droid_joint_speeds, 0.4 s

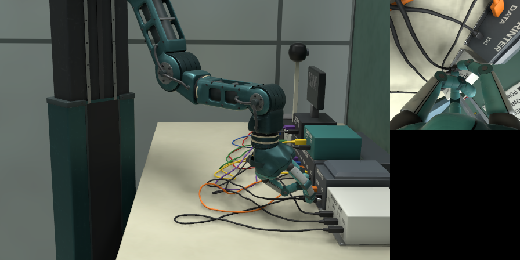R joints -3 22 68 1 -90 -43, 565 93 48, 44 47 -76, 54 54 65, 20, tips 0 29 106, 12 7 151, -11 6 150. Torso joints 825. Base. Camera 1230 -910 480, -69 68 -23, 70 71 1

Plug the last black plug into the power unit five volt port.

[-0.06, 0.10, -0.32, 0.00, 0.22, 0.05, 0.96, 0.000, 0.000, 0.000, 0.000, 0.000, 0.000, 0.000, 0.000, 0.000, 0.000, 0.000, 0.000, 0.000]
